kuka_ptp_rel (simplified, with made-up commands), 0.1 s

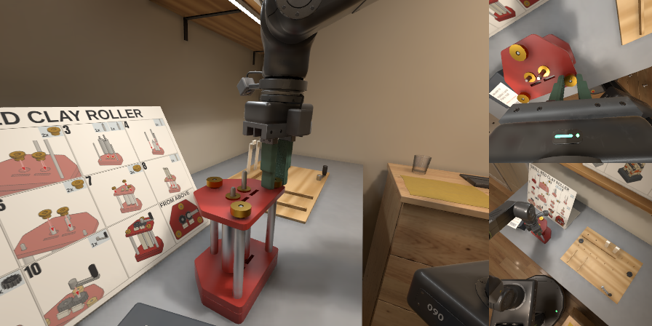R joints 16 22 95 0 63 42, 440 -176 167, 0 0 -100, -85 -53 0, 23. Torso joints 424. Base. Camera 561 150 291, -20 -94 -28, -98 19 4

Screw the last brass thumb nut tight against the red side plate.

PTP_REL {A1 0.13, A2 -0.01, A3 0.02, A4 0.02, A5 0.01, A6 8.56}
GRIP(0.0)
